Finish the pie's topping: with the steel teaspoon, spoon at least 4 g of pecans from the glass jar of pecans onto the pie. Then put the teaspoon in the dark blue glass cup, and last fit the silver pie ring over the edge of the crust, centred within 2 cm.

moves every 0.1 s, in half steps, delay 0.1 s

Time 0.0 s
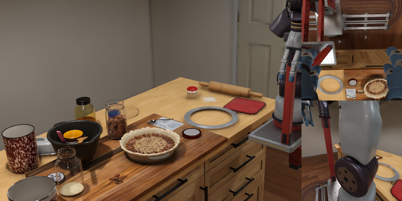C521 R626616602500600501432500427126t518426647i518574647m482574647r482426647e656555692

hold
B500503500
B500512500
B500524500
B500536500
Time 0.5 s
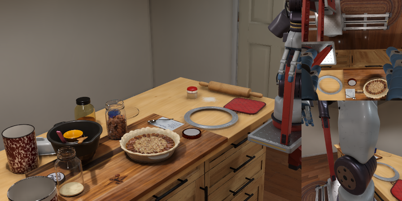C521 R624616600500600501432500427126t518426647i518574647m482574647r482426647e655555691

B501546500
B501554500
B500560500
B500565501
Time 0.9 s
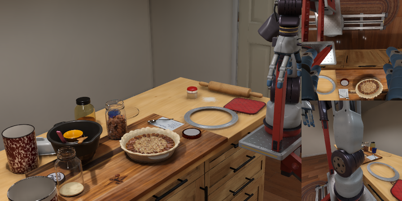C521 R610616585500600501432500427126t518426647i518574647m482574647r482426647e642555677

B501567501
B501566500
B500563500
B500559500
